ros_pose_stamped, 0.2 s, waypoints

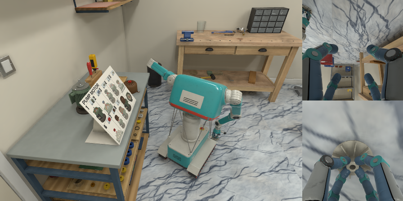R 374 -153 23, 0 1 -100, -70 71 1, 14, tips 0 -14 121, 14 0 121, 0 14 121, -14 0 121. L 435 306 476, 50 -49 -71, 14 86 -50, 70, tips 0 42 123, 42 0 123, 0 -41 123, -42 0 123. Base. Camera -1187 -497 1528, 64 52 -56, 62 -79 -3
right_pose: {position: {x: 0.3744, y: -0.1534, z: 0.0231}, orientation: {x: -0.381, y: 0.925, z: 0.008, w: 0.001}}
right_gripper: {position: 0.0144}
right_thumb: {thumb_x: 0.0000, thumb_y: -0.0139, thumb_z: 0.1214}
right_index: {index_x: 0.0139, index_y: 0.0000, index_z: 0.1210}
right_middle: {middle_x: 0.0000, middle_y: 0.0139, middle_z: 0.1214}
right_ring: {ring_x: -0.0139, ring_y: 0.0000, ring_z: 0.1213}
left_pose: {position: {x: 0.4347, y: 0.3064, z: 0.4764}, orientation: {x: -0.003, y: 0.925, z: -0.267, w: 0.272}}
left_gripper: {position: 0.0695}
left_thumb: {thumb_x: 0.0000, thumb_y: 0.0415, thumb_z: 0.1234}
left_index: {index_x: 0.0422, index_y: 0.0000, index_z: 0.1229}
left_middle: {middle_x: 0.0000, middle_y: -0.0414, middle_z: 0.1231}
left_ring: {ring_x: -0.0419, ring_y: 0.0000, ring_z: 0.1231}
base: {forward: 0.0000, left: 0.0000, turn_left: 0.000}

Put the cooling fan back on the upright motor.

right_pose: {position: {x: 0.3744, y: -0.1534, z: 0.0481}, orientation: {x: -0.384, y: 0.923, z: 0.003, w: 0.000}}
right_gripper: {position: 0.0002}
right_thumb: {thumb_x: 0.0000, thumb_y: 0.0021, thumb_z: 0.1114}
right_index: {index_x: -0.0081, index_y: 0.0000, index_z: 0.1069}
right_middle: {middle_x: 0.0000, middle_y: -0.0101, middle_z: 0.1054}
right_ring: {ring_x: 0.0100, ring_y: 0.0000, ring_z: 0.1053}
left_pose: {position: {x: 0.4346, y: 0.3064, z: 0.4770}, orientation: {x: -0.001, y: 0.924, z: -0.268, w: 0.275}}
left_gripper: {position: 0.0699}
left_thumb: {thumb_x: 0.0000, thumb_y: 0.0417, thumb_z: 0.1235}
left_index: {index_x: 0.0419, index_y: 0.0000, index_z: 0.1229}
left_middle: {middle_x: 0.0000, middle_y: -0.0406, middle_z: 0.1229}
left_ring: {ring_x: -0.0416, ring_y: 0.0000, ring_z: 0.1233}
